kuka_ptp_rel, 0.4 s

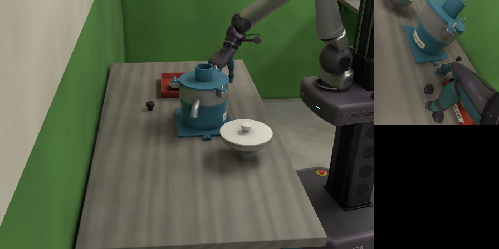R joints -6 21 -45 117 67 54 -110, 448 -123 59, -1 1 -100, 87 49 0, 75, tips 15 2 124, 24 92 126, 6 92 125, -10 40 66, -22 39 60. Torso joints 490. Base. Camera 996 1455 784, -22 -85 -48, -97 25 0

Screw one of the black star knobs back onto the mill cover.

PTP_REL {A1 0.06, A2 0.06, A3 0.08, A4 0.07, A5 0.12, A6 -0.05, A7 -0.16}
GRIP(75.0)
